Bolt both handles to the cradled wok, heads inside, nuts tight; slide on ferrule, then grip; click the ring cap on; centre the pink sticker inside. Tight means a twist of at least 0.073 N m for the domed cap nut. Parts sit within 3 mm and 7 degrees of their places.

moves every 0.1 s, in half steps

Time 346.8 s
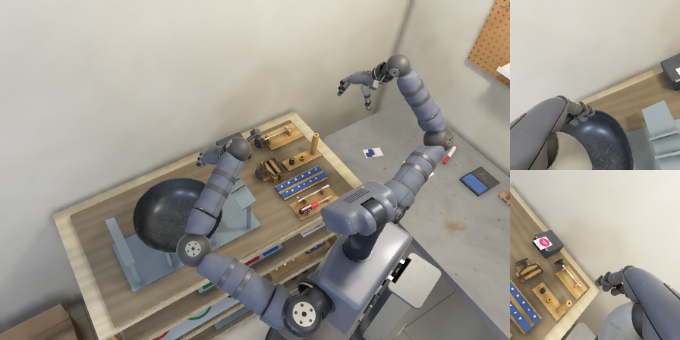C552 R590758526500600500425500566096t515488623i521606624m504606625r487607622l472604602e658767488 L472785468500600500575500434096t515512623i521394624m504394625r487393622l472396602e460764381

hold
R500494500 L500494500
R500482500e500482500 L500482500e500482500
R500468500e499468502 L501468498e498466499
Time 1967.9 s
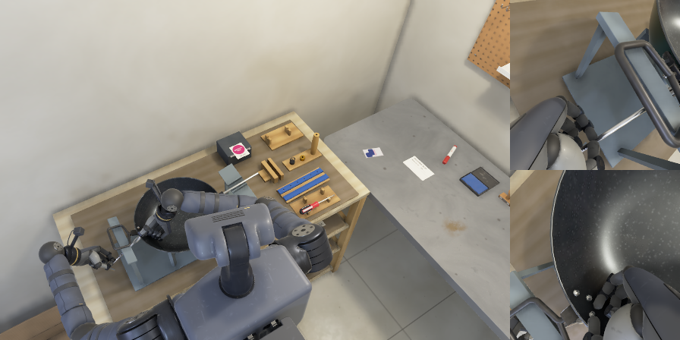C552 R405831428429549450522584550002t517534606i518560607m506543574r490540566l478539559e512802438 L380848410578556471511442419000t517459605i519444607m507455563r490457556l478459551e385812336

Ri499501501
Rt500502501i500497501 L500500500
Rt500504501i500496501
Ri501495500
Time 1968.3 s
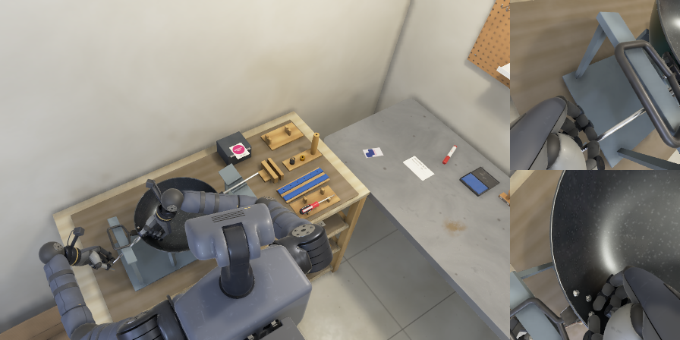C552 R405831428429549450522584550000t518536607i518557608m506543574r490540566l478539559e512802438 L380848410578556471511442419000t517459605i519444607m507455563r490457556l478459551e385812336

Rt500498500i501495500
Ri501495500
Rt500499499i500499499
Rt500503498i500498498m500500499r500500499l501500499
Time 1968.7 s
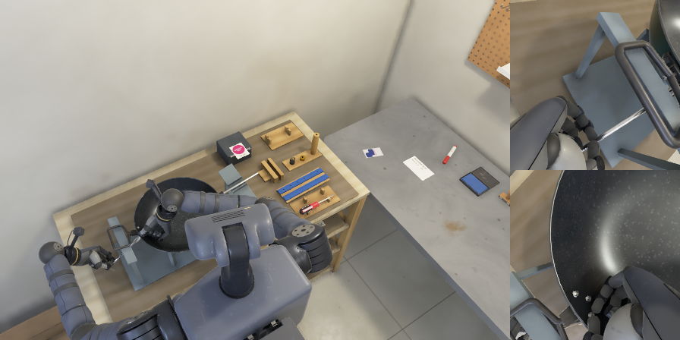C552 R405831428429549450522584550000t518534606i519554607m506543574r490540566l478539559e512802438 L380848410578556471511442419000t517459605i519444607m507455563r490457556l478459551e386812336

Rt500505498i500497498m500500497r500500497l501500497
R497500497
Rm500500497r500500497
Rm500500497r500500497l501500498
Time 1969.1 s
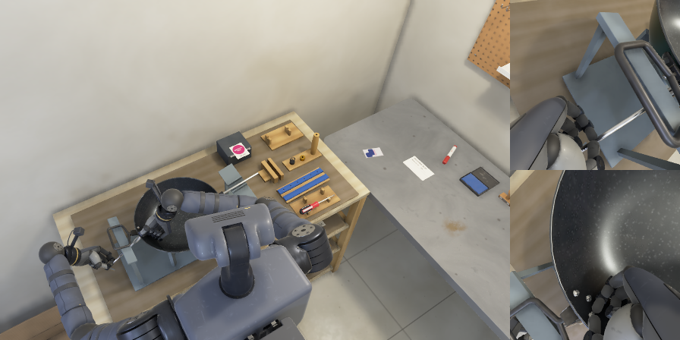C552 R405831428429549450522584550000t517535606i519554607m506543570r490540562l479539556e512802438 L380848410578556471511442419000t517459605i519444607m507455563r490457556l478459551e386812336

Rm500500497l501501498
Rm500500497r500500497l500500498
Rm500500497l500500498
Rm500500497r500501497l500500498
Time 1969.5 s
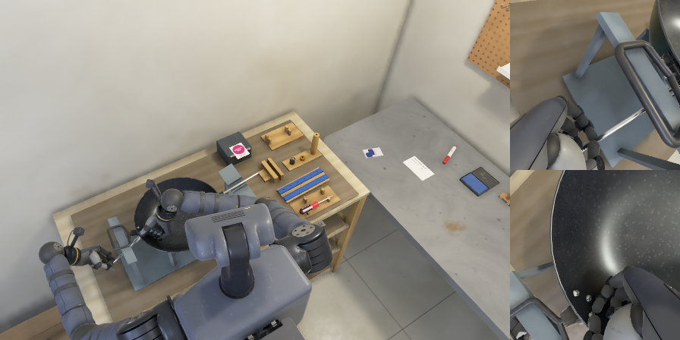C552 R405831428429549450522584550000t517535606i519554607m507543566r490540559l479540554e512802438 L380848410578556471511442419000t517459605i519444607m507455563r490457556l478459551e386812336

Rt501505498i501495498m500500497l500501498
Rt501507497i501494497m500501498
Rm500501498r499501499l500501499
Rm500501499l500501499
Ri501493497m500501499r500501499
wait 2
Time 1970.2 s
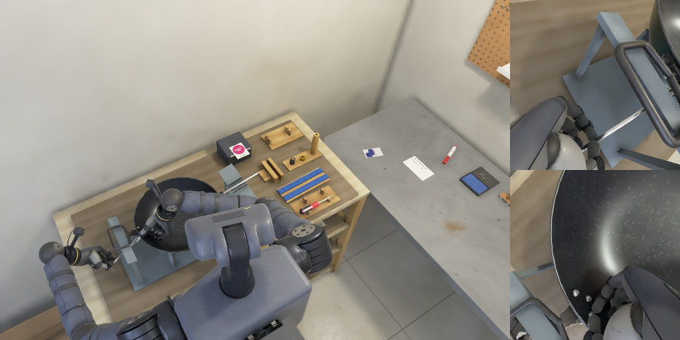C552 R405831428429549450522584550000t517535606i519554608m507545563r490542556l478541551e512802438 L380848410578556471511442419000t517459605i519444607m507455563r490457556l478459551e386812336

R497500497490506493500r500501499 L498500499510494507500
R498500495480512486500 L499500497522486514500
R498500495475516482500 L500498496525484518500
R496500494475516482500 L502498496525484518500
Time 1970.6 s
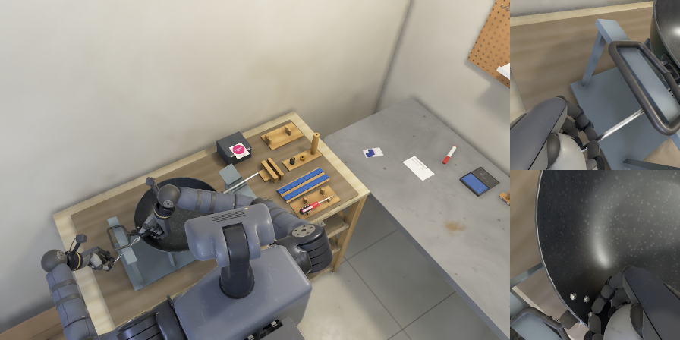C552 R405831428429549450535587535000t517535606i519554608m507545563r490543556l478541551e509801437 L380848410573567487525456413000t517459605i519444607m507455563r490457556l478459551e388816328

R495500496475516482500 L501500498525484518500
R497500497475516482500 L501500498525484518500
R497500497475516482500 L501500498525484518500
R495500496475516482500 L501500498528484517500
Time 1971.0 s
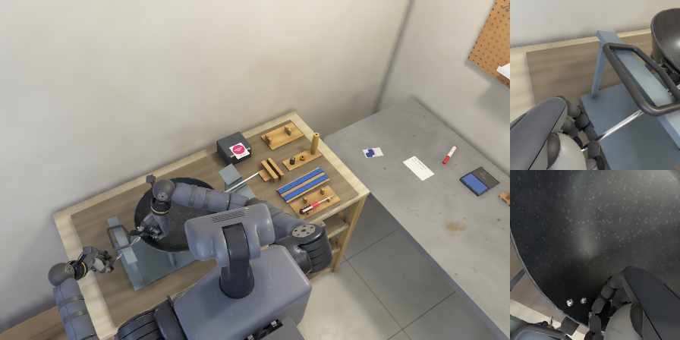C552 R405830428429549449549586514000t516535606i519554608m507545563r490543556l478541551e504800436 L380848411564577509540477411000t517459605i519444607m507455563r490457556l478459551e394821316

R497500497473516481500 L501500498528484517500
R497500497473516481500 L501500498525484518500
R497500497475516482500 L501500498525484518500
R497500497477514483500 L503502499525484518500
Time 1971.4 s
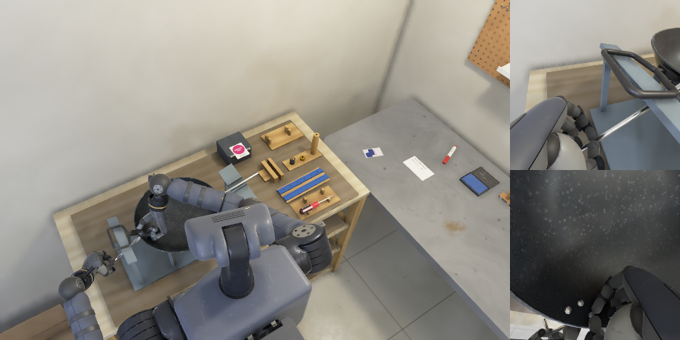C552 R405830427429549449561579492000t516535606i519553608m507545563r490543556l478541551e499799434 L380848411550580532552501415000t517459605i519444607m507455563r490457556l478459551e404825307

R497500497485508489500 L503502499525484518500
L501500498524484515500
L501500498515490511500
hold
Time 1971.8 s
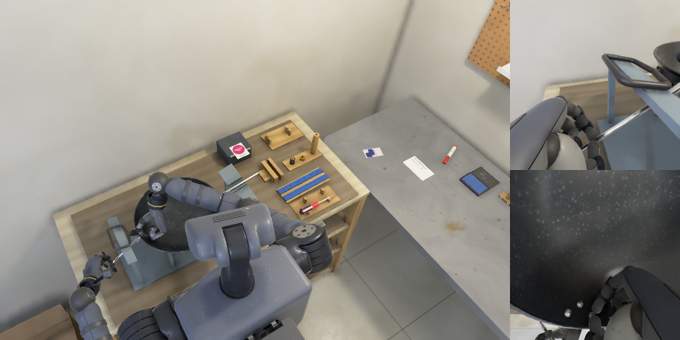C552 R405830427430549448563577488000t516535606i519553608m507545563r490543556l478541551e498798434 L379848411539580547559517421000t517459605i519444607m507455563r490457556l478459551e414828302

hold
Rt502506497i501496497
Rt501502499i501498499
R498502499t500499500i500501500
Rt500497500i500502500
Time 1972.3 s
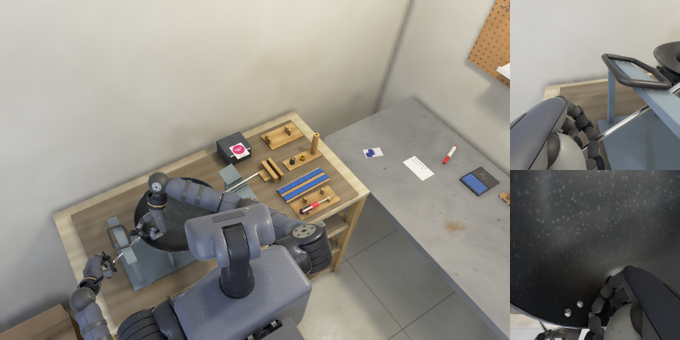C552 R405830427430549448563577488000t516535606i519554607m507545563r490543556l478541551e498798434 L379849412539580546559517421000t517459605i519444607m507455563r490457556l478459551e414828302

Rt500496500i499504500
R498500499t500495501i499505500
Rt500496501i499505501
Rt500497501
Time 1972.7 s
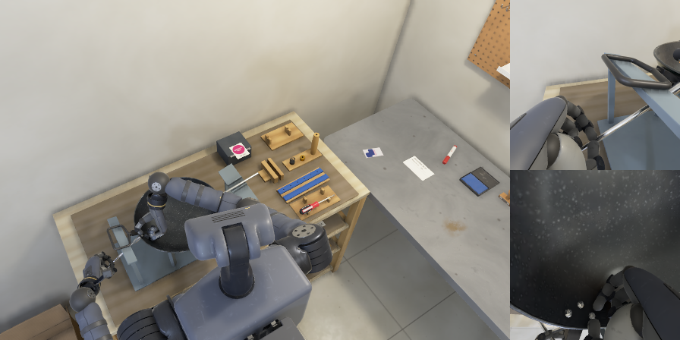C552 R405830427430549448563577487006t516530606i518558607m507545563r490543556l478541551e498798433 L379849412539580546559517421000t517459605i519444607m507455563r490457556l478459551e414828302

Rt500497501i499502501
hold
R500498500500502500500
R503498497
R504498495t501502500i499503500m500499512r500498510l501498509
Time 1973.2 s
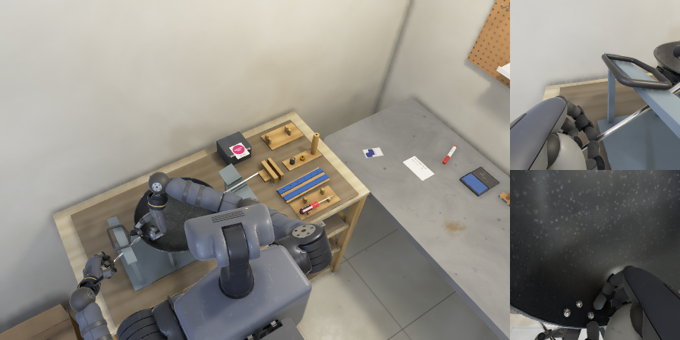C552 R405830427429549449563577487009t516528607i518560608m507545563r490543556l478541551e498798434 L379849412539580546559517421000t517459605i519444607m507455563r490457556l478459551e414828302

Rt501502499i500500499m500498511l501498508
R500498500t502505498i501497498m500499506r500499506l500499505
Rt501506497i501493497m500500497r500500497l500500498
Rt500502501i499502501m500500502r500500501l500500501
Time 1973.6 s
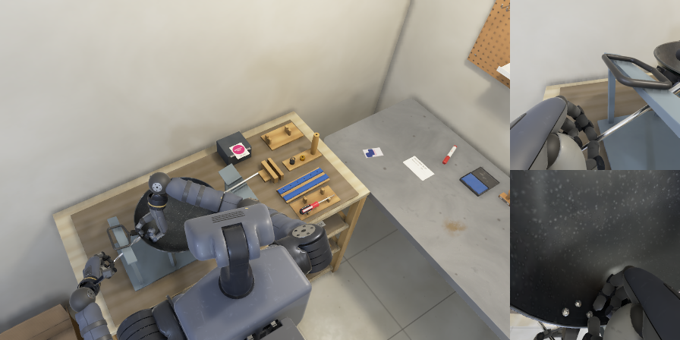C552 R405830427429549449563577487001t518534604i519557606m507543570r490541562l479539557e498798434 L379849412539580546559517421000t517459605i519444607m507455563r490457556l478459551e414828302

Ri499504502m500500502 L501500498502498501500
Rr500500502l500500502 L501500498512492508500
Rm499501501r500500501l500500501 L501500498521486516500
L503500499526484520500
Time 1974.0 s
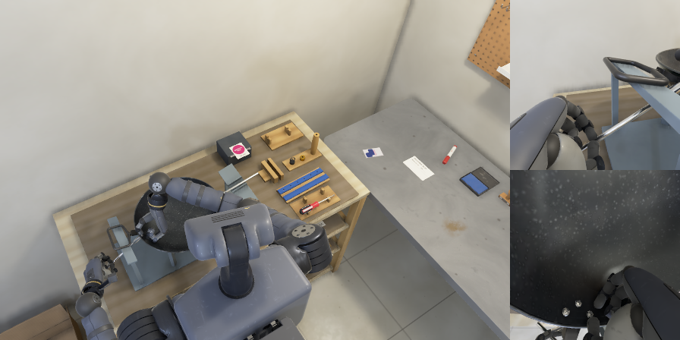C552 R405830427429549449563577487004t517533607i518561608m506543574r490540565l478539559e498798434 L379849412529577557563530428000t517459605i519444607m507455563r490457556l478459551e419830300

Rm500500501 L503500499528482521500
L503500499529482519500
L502500501529482519500
L502500501529482519500
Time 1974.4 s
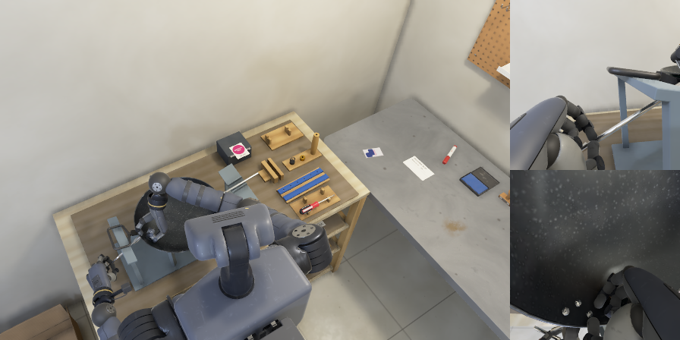C552 R405830427430549449563577487005t517533607i518562608m506543574r490540566l478539560e498798434 L378848412510566575565553445000t517459605i519444607m507455563r490457556l478459551e429830295

L504500502529482519500
L502502501527482519500
L501502498525484518500
L501500498517490512500
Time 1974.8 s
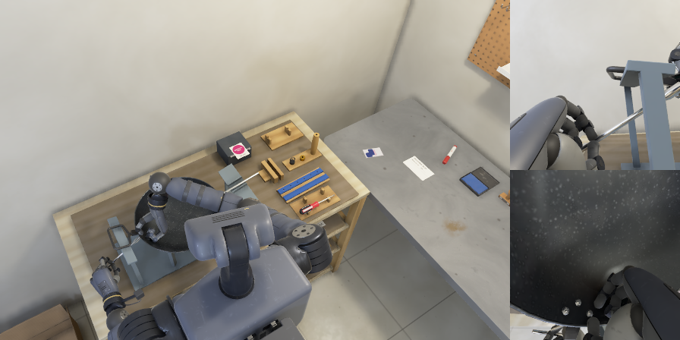C552 R405830427429549449563577487005t517533607i518562608m506543574r490540566l478539560e498798434 L378848413492551586562570464000t517459605i519444607m507455563r490457556l478459551e419825288

hold
hold
hold
R500500500509492509500t500501499i500499499 L496500498
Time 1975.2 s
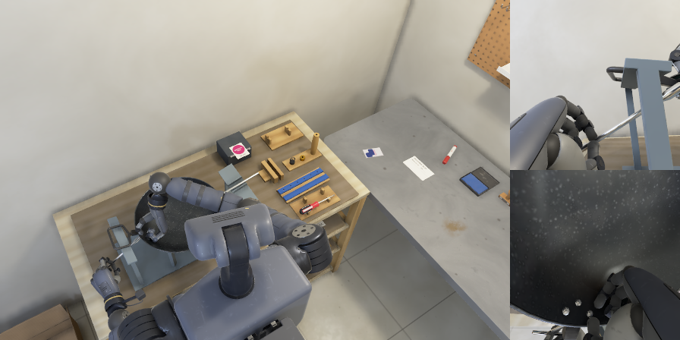C552 R405830427429549449562577488004t517533607i518562608m506543574r490540566l478539560e498798434 L378848413491550586562571466000t517459605i519444607m507455563r490457556l478459551e417825288

R499502502521484516500t500501500i500499500e519502511 L495502498
R501502503527484519500
R499502502527484519500 L495504496
R499502502525484518500 L494504495
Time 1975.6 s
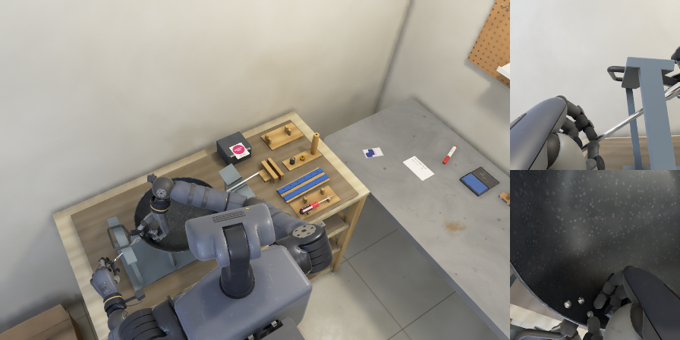C552 R405830427429549449551585511003t517534607i518561608m506543574r490540566l478539560e503799436 L378848412491549587562571466000t517459605i519444607m507455563r490457556l478459551e416825288

R499502502525484518500 L494504495498500499500
R499502502525484518500 L496502498488506492500
R500500500525482518500 L499498502478514486500
R502500501527482519500 L501494503473518481500t504479487i509530466
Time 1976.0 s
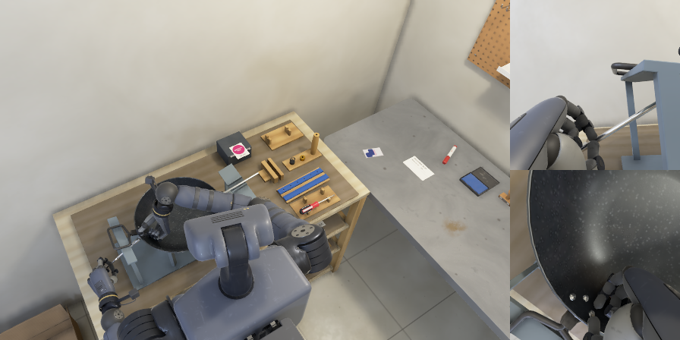C552 R405830428429549449536587533003t517534607i518561608m506543574r490540566l478539560e507801437 L377849412501559581564562454000t517459605i519444607m507455563r490457556l478459551e421826288

R502500501527484519500 L502496501473520481500
R502500501525484518500t500499500 L503498499471518481500
R500502500525484518500 L500498500471518481500
R498502499525484518500e525502507 L497500501471518481500
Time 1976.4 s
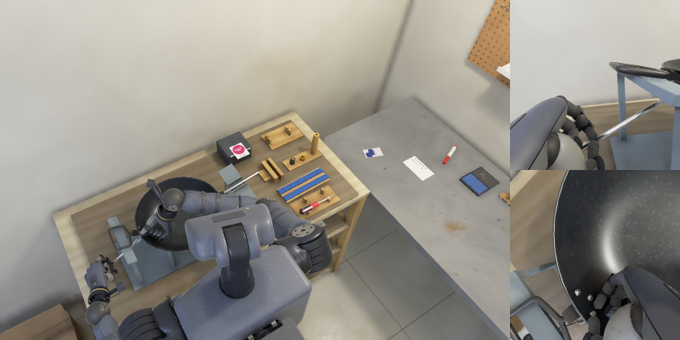C552 R405830428429549450519582553003t517533606i518561608m506543574r490540566l478539560e513802438 L378849411521572566564541435000t517459605i519444607m507455563r490457556l478459551e429831298

R500502500525484518500 L497498501471518481500
R500500500527484519500 L497498501471518481500
R500500500525484518500 L500500500471518481500
R501498503519486515500 L500498500471518481500
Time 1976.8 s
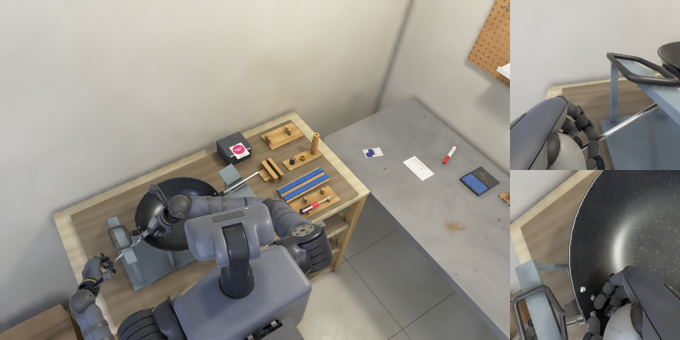C552 R405830428428549450501572569003t517533606i518561608m506543574r490540566l478539560e518803439 L378849411540580545558516420000t517459605i519444607m507455563r490457556l478459551e417830303

R503498503515490511500 L499498502473518481500
R505498504 L497498501473518481500
R506498505504498502500 L499500502471518481500
R507500510508500501500 L499498502471518481500
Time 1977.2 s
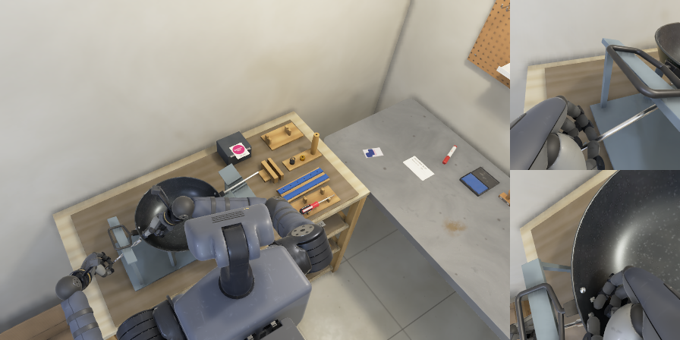C552 R406830429428549451496568573004t517533606i518561608m506543574r490540566l478539560e521804439 L379849410556580522548490413000t517459605i519444607m507455563r490457556l478459551e404826309

R506504511512500503500 L499498502475516482500
R506506516516498503500 L496500498485510489500
R508506517520498505500 L497502497
R509506515520498505500 L497502497
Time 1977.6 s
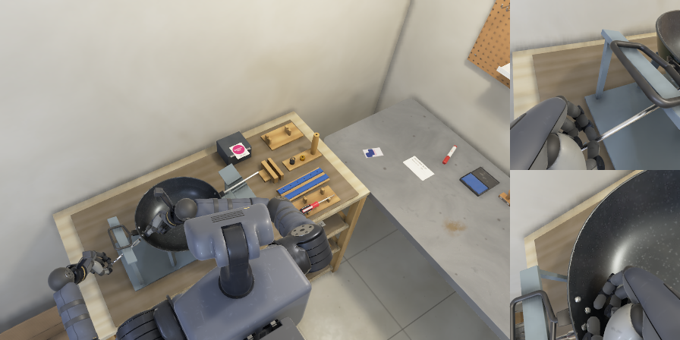C552 R407832433427553456493558581004t517533606i518561608m506543574r490540566l478539560e523804439 L378850409563577511541479411000t517459605i519444607m507455563r490457556l478459551e397823315

R508506512516500503500 L495502496
R503502508508500501500 L492504494
L491506496
L493504501501502498500
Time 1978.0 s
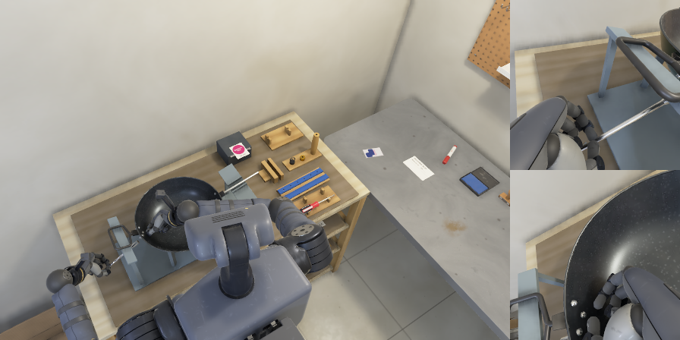C552 R408832434427555459492553584004t517533606i518561608m506543574r490540566l478539560e525804439 L377851409563577511541479411000t517459605i519444607m507455563r490457556l478459551e397822314

L494502508501504498500
L497504512500506500500
L496506514500506500500
L495506515500506500500
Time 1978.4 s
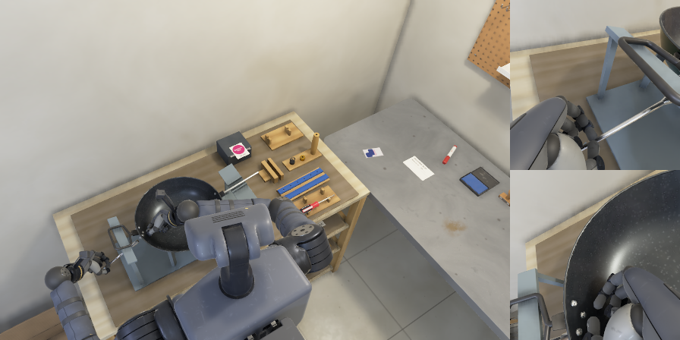C552 R408832434427555459492553584004t517533606i518561608m506543574r490540566l478539560e525804439 L376852411564577508537479410000t517459605i519444607m507455563r490457556l478459551e395822317

R500500500 L495504515500506500500
L496504514500506500500
L494504513500506500500
L493504515500506500500
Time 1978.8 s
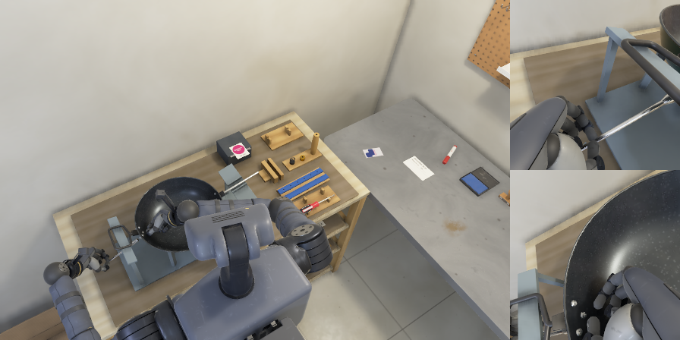C552 R408832434427555459492553584004t517533606i518561608m506543574r490540566l478539560e525804439 L374853414564577505533479408000t517459605i519444607m507455563r490457556l478459551e393821322

L495504515500504500500
L500502511
L504500506502502501500
hold
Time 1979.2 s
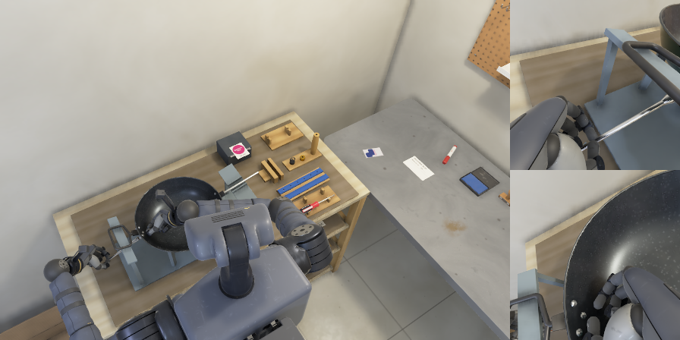C552 R408832435427555459492553584004t517533606i518561608m506543574r490540566l478539560e525804439 L375853416564577504531480407000t517459605i519444607m507455563r490457556l478459551e393820325

L502498501500500500500
hold
hold
hold
R500500500493506497500 L501498498498498499500
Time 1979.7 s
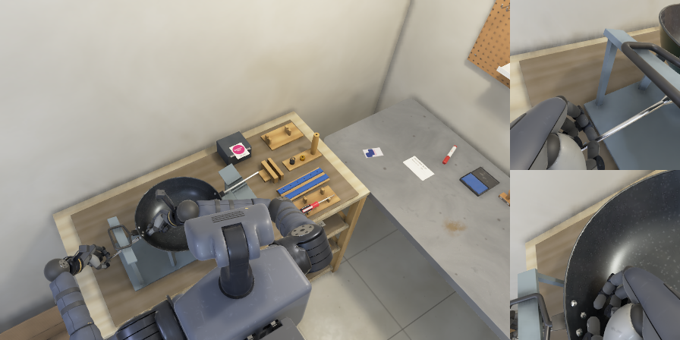C552 R408832435427555459493554584004t517533606i518561608m506543574r490540566l478539560e525804439 L375853416564577504531479407000t517459605i519444607m507455563r490457556l478459551e393820325

R498500499485512493500e486496502 L501498498497496501500
R496502498478516490500 L503500499497494501500
R495502498476518489500 L503500499496494498500
R495500498474518488500 L503498499496496498500
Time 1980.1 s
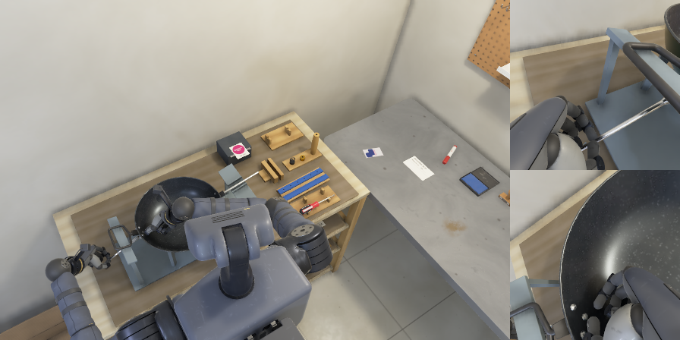C552 R407833434426553459507567574004t517533606i518561608m506543574r490540566l478539560e521804439 L375853416564577505535477409000t517459605i519444607m507455563r490457556l478459551e393820324

R495500498474518488500 L503498499497496501500
R495500498474518488500 L504498502
R496500498477518487500 L505498502
R496502498479516488500
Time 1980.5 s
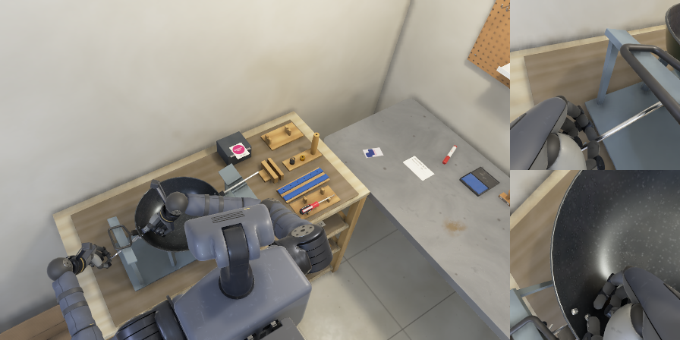C552 R406833434425553460523578559004t517533606i518561608m506543574r490540566l478539560e516804437 L376853416563577505536476410000t517459605i519444607m507455563r490457556l478459551e393821324

R495502498484512493500
R495504498491506496500
R495502496496502498500
R495502496
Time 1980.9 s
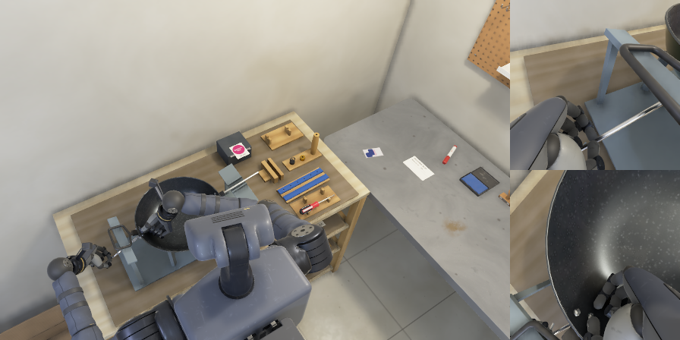C552 R405833433425552460527581553004t517533606i518561608m506543574r490540566l478539560e513804436 L376853416563577505536476410000t517459605i519444607m507455563r490457556l478459551e394821324

R497502497 L500498500
R498502499
hold
R500500500
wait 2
R499500497 L502498501
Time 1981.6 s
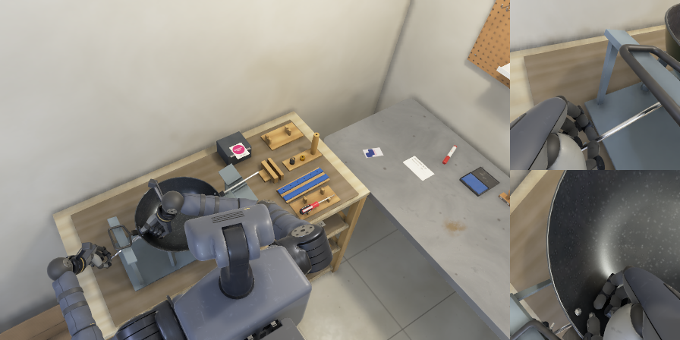C552 R404834433425552460527580553003t517533606i518561608m506543574r490540566l478539560e512804436 L376853416563577505536476410000t517459605i519444607m507455563r490457556l478459551e393821324

L504498502
R499502497 L505496502
hold
L504498502
L505496502
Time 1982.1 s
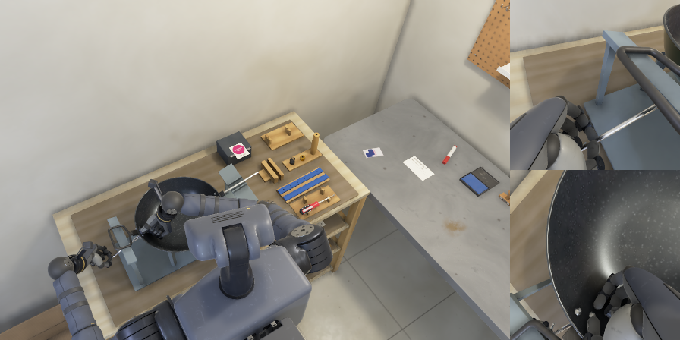C552 R404834433425552460528580553003t517533606i518560607m506543574r490540566l478539560e512804436 L376852417563577505536476410000t517459605i519444607m507455563r490457556l478459551e394821324

hold
L507496503i509529467
Ri500501501
hold
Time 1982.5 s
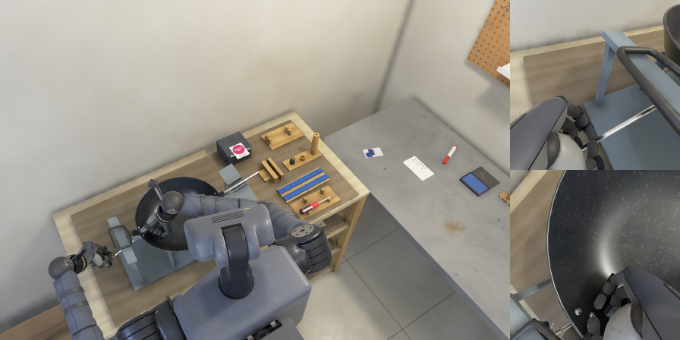C552 R404834433425552460528580553003t517533606i518560607m506543574r490540566l478539560e512804436 L377852417563577505536476410000t517459605i519444607m507455563r490457556l478459551e394821324

hold
L502498501
Rt500500501 L498500499
L496502498
Ri499501502 L495502498
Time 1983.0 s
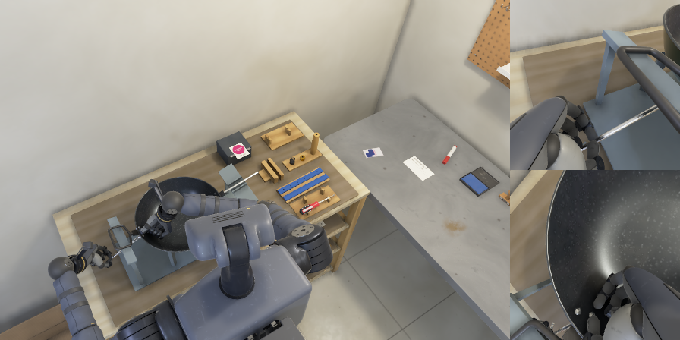C552 R404834433425552460527580553003t518533607i518561608m506543574r490540566l478539560e512804436 L376853417563577505536476410000t517459605i519444607m507455563r490457556l478459551e394821324

L495502498502502496500
L496500498505502494500
L500500500
L502500501
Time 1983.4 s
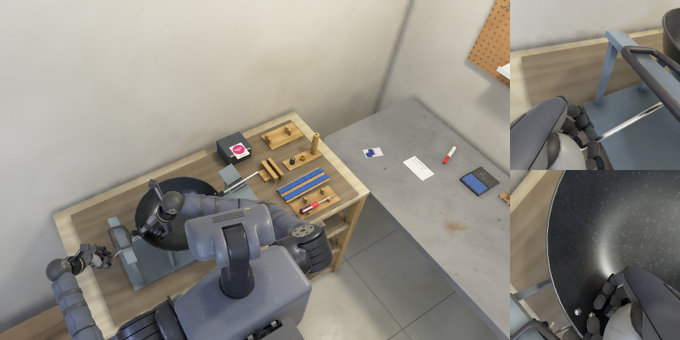C552 R404834433425552460527580553003t517533607i518560608m506543574r490540566l478539560e512804436 L376853417566575506535477409000t517459605i519444607m507455563r490457556l478459551e394821324

L504498502
L504496502
Rt500500499 L504498502
Ri499502500 L502498501
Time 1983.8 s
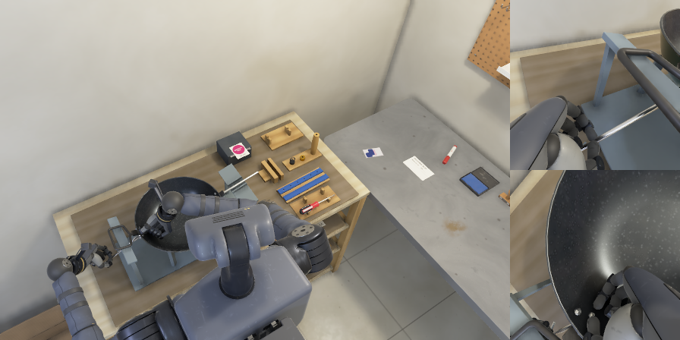C552 R404834433425552460528580553003t517533606i518560608m506543574r490540566l478539560e512804436 L377852417566575506535477409000t517459605i519444607m507455563r490457556l478459551e394821324

hold
L500500500
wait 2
L500498500
R498500499503502499500 L502498501
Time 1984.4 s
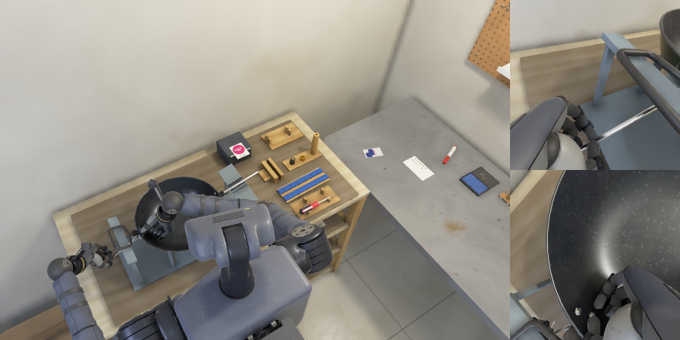C552 R404834433425552460528580553003t517533606i518561607m506543574r490540566l478539560e512804436 L377852417566575506535477409000t517459605i519444607m507455563r490457556l478459551e394821324

Ri499502502 L502498501
L502498501
Rt500500501 L502498501
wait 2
R498502499501500498500
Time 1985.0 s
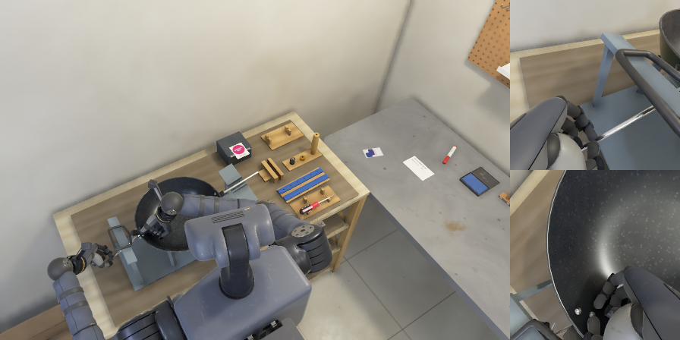C552 R404834433425553461529579554003t517534606i518561608m507543574r490540566l478539560e512804436 L377852417566575506535477409000t517459605i519444607m507455563r490457556l478459551e394821324

R498502499502500496500
Ri499501501
Rt500499500
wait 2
Rt500504501i501494500
Rt500504500
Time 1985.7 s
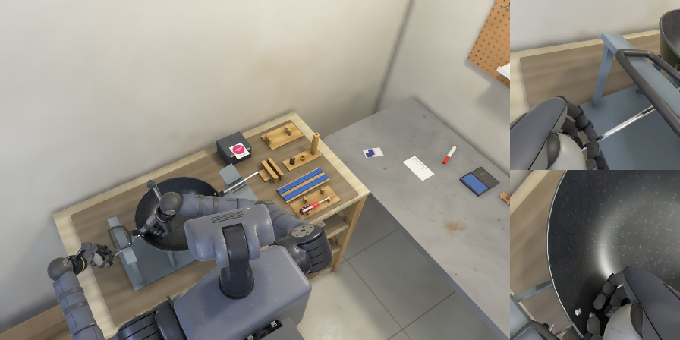C552 R404834433425555462530579554003t517534606i518560609m507543574r490540566l478539560e511804436 L377852417566575506535477409000t517459605i519444607m507455563r490457556l478459551e394821324

R497500497t500504500i501494499
Rt500498500i501494499
Rt500499499i500498498
Rt501502498i501496497m500500497r500500498l501500497
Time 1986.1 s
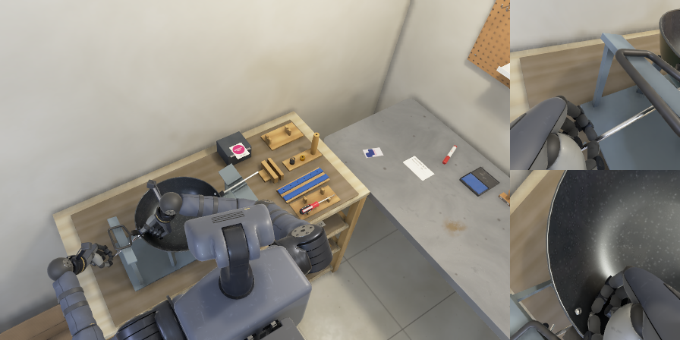C552 R404834433425555462530579554000t517535606i519554608m507543574r490540566l478539560e511804436 L377852417566575506535477409000t517459605i519444607m507455563r490457556l478459551e394821324

Rt501504498r500500497
Rm500500497
Rt500504499i500496498m500500497r500500497l501500497
Rm500500497r500500497
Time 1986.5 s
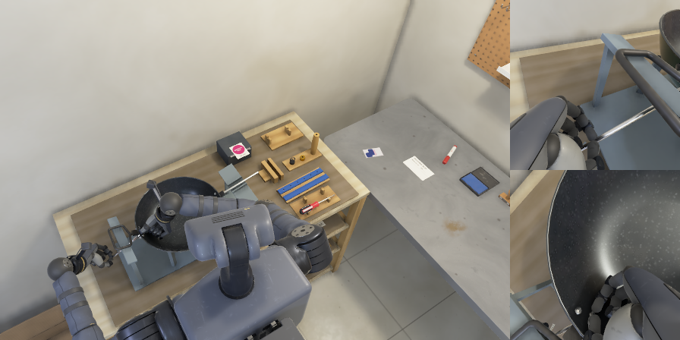C552 R404834433425555462530579554000t518535605i519555608m507543570r491540562l479539556e511804436 L377852417566575506535477409000t517459605i519444607m507455563r490457556l478459551e394821324

Rm500500497
Rm500500497r499500497l500500498
hold
R498500499495504498500m500500497r500501497l500500498 L502498501507496503500
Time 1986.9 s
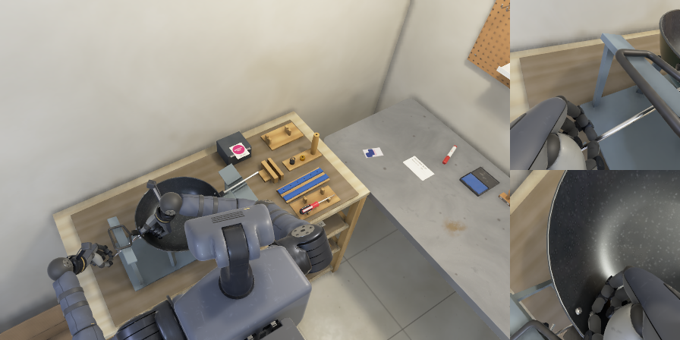C552 R404834433425555462530579554000t517535605i519555608m507543567r490540559l479539553e511804436 L377852417566575506535477409000t517459605i519444607m507455563r490457556l478459551e394821324

R499500497484510491500e485490500 L504498502517488510500
R499500497475514487500 L506498501527484514500
R499500497473516486500m500501498r499501499l500501499 L505496498530482516500
R499500497473516486500 L506498501531482518500
